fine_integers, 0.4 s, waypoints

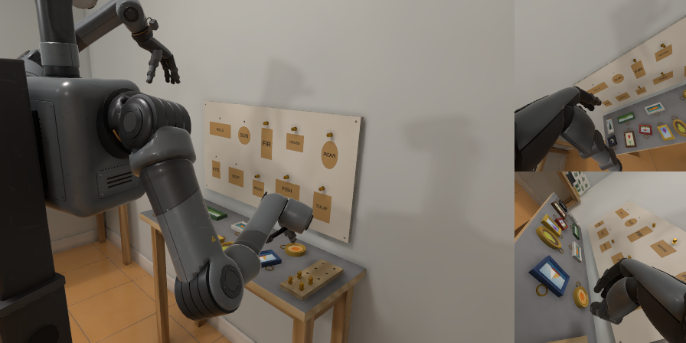R 530 -303 129, 51 -4 -86, 64 69 35, 17, tips 17 30 123, 25 63 124, 6 63 124, -13 41 66. L 503 168 585, 0 0 -100, -100 0 0, 96, tips 17 13 122, 29 -106 123, 6 -107 125, -18 -107 121. Base. Camera -380 -667 596, 85 46 -26, 48 -88 2
53015,-30265,12908,10458,24016,2393,1675,1723,3008,12321,2501,6348,12446,560,6318,12426,-1314,4053,6639,50320,16825,58479,22210,-22210,1,9600,1691,1266,12195,2906,-10597,12349,560,-10689,12459,-1799,-10703,12099,0,0,0

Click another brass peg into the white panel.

48088,-39129,7658,15488,26108,1514,1706,1727,2984,12325,2487,6369,12451,560,6324,12403,-1318,4070,6630,50359,16861,58464,22213,-22209,-2,9600,1691,1266,12195,2906,-10597,12349,560,-10689,12459,-1799,-10703,12099,2,0,-5
